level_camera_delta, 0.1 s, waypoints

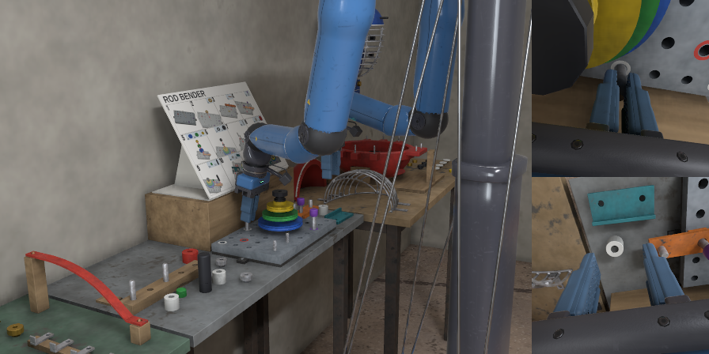R 182 409 1737, 0 100 0, -51 0 -86, 46. L -60 480 1554, -17 98 10, -51 0 -86, 10. Base. Camera 546, -1 23 97, 100 2 0

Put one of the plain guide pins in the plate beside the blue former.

R501499499501500500500 L500503500500501500512 B500500500
